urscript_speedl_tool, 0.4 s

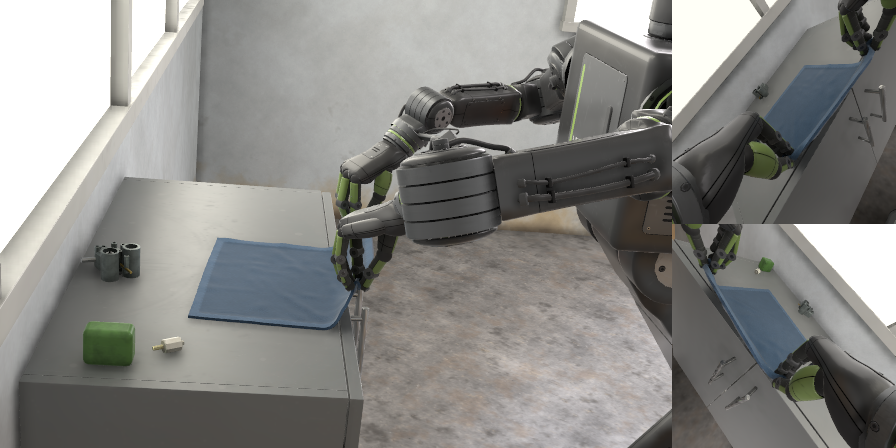R 89 526 1425, -8 100 -5, -88 -10 -46, 0, tips 18 39 125, 22 55 127, 6 52 125, -13 47 121, -27 49 109. L 81 518 1173, -10 99 4, 89 11 -44, 0, tips 13 -36 125, 22 -50 125, 5 -51 127, -13 -47 121, -27 -49 109. Camera 594, 3 35 94, 100 -9 0

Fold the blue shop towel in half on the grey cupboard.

speedl(in_tool([-0.074, 0.149, -0.062, -0.17, -0.01, 0.01]), a=5) # right
rq_move(255) # right
set_thumb([0.000, 0.000, 0.000]) # right
set_index([0.000, 0.000, 0.000]) # right
set_middle([0.000, 0.000, 0.000]) # right
set_ring([0.000, 0.000, 0.000]) # right
set_little([0.000, 0.000, 0.000]) # right
speedl(in_tool([-0.076, -0.160, -0.062, 0.17, 0.00, 0.01]), a=5) # left
rq_move(255) # left
set_thumb([0.000, 0.000, 0.000]) # left
set_index([0.000, 0.000, 0.000]) # left
set_middle([0.000, 0.000, 0.000]) # left
set_ring([0.000, 0.000, 0.000]) # left
set_little([0.000, 0.000, 0.000]) # left
